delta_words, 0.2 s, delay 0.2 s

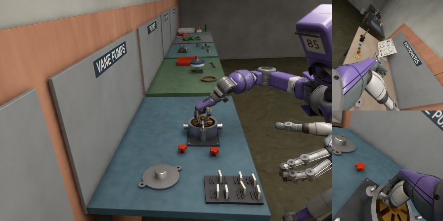R 151 603 1147, -3 100 2, -99 -3 16, 4, tips 15 37 124, 24 55 126, 6 56 125, -10 42 57. L 226 300 443, -92 22 31, 25 -29 92, 96, tips 15 12 123, 21 -106 124, 4 -106 125, -13 -107 122. Base. Camera 698, -3 42 91, 100 6 0

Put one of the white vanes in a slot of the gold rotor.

R up 2 near 1 open 5t500497500i500503500m500503500r500500500 B500500500
